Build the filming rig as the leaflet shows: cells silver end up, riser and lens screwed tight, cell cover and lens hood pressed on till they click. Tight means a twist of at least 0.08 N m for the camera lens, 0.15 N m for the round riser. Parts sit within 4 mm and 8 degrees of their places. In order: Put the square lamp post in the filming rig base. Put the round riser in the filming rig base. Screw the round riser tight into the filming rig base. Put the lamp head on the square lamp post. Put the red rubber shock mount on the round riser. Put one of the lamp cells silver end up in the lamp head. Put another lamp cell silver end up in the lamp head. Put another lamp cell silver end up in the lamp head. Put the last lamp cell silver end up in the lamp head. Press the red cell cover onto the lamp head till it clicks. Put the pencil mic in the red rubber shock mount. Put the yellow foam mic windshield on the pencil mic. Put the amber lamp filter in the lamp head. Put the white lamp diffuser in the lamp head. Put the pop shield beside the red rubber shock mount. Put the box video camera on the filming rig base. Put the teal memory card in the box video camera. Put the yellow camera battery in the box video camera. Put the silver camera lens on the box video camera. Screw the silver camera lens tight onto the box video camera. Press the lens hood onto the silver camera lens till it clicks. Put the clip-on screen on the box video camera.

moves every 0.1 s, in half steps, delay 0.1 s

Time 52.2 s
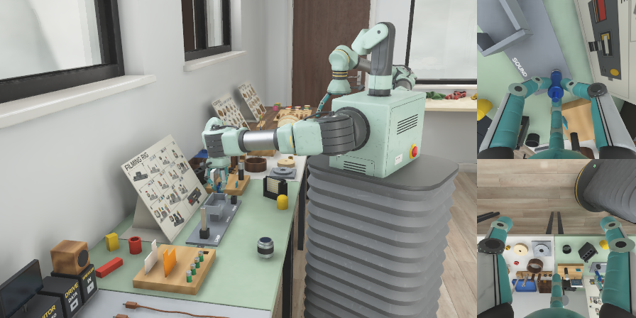C518 R605591675500600500430500428142t500418647i571541647m429541647e672556674 L478652629500600498406501534018t500516645i515491646m484491646e484586559

L502496500500634500500
L502496500500634498500t500477486i469517476
L504496500500634498500
L504496500500634500500
L504496498502634500500
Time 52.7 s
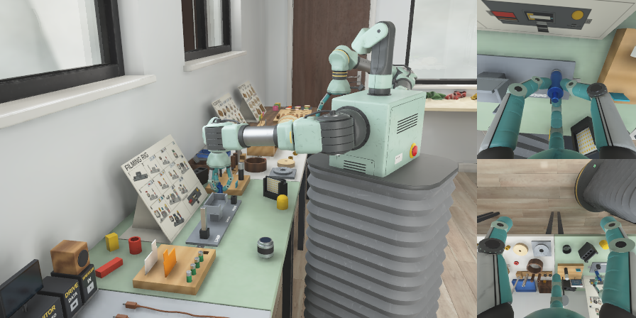C518 R605591675500600500430500428142t500418647i571541647m429541647e672556674 L478652629499600498487502599018t500515645i515491646m484491646e484582560

L506496497502634500500
L504496498500634500500
L506496495500634500500
L504496496500634500500
L504496496500632498500
